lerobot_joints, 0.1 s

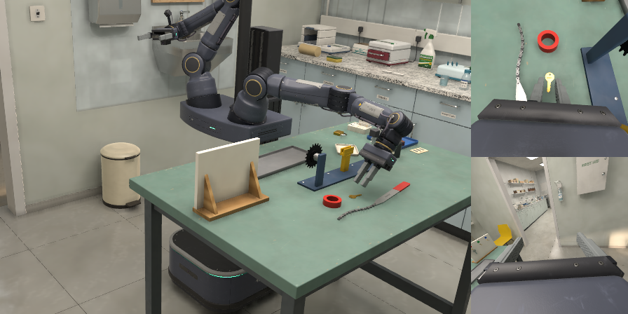R joints 57 -45 -22 145 67 81 66, 251 -283 361, 96 27 -7, 26 -96 -12, 110. L joints 112 73 99 38 124 -87 -86, 161 788 52, 59 -12 -80, -20 -98 0, 22. Torso joints 540. Base. Camera 1532 1623 712, -65 -67 -36, -74 68 6
{"right_j1.pos": 57.1, "right_j2.pos": -44.6, "right_j3.pos": -21.8, "right_j4.pos": 144.9, "right_j5.pos": 67.1, "right_j6.pos": 81.3, "right_j7.pos": 66.4, "right_grip.pos": 100, "left_j1.pos": 112.2, "left_j2.pos": 72.9, "left_j3.pos": 99.3, "left_j4.pos": 38.5, "left_j5.pos": 124.4, "left_j6.pos": -86.7, "left_j7.pos": -85.6, "left_grip.pos": 20, "t1.pos": 540.2, "forward.pos": 0.0, "left.pos": 0.0, "turn_left.pos": 0.0}

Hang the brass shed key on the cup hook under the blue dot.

{"right_j1.pos": 57.1, "right_j2.pos": -44.5, "right_j3.pos": -21.8, "right_j4.pos": 144.9, "right_j5.pos": 67.1, "right_j6.pos": 81.3, "right_j7.pos": 66.4, "right_grip.pos": 100, "left_j1.pos": 112.4, "left_j2.pos": 74.5, "left_j3.pos": 98.8, "left_j4.pos": 40.2, "left_j5.pos": 123.7, "left_j6.pos": -84.5, "left_j7.pos": -85.4, "left_grip.pos": 20, "t1.pos": 540.2, "forward.pos": 0.0, "left.pos": 0.0, "turn_left.pos": 0.0}
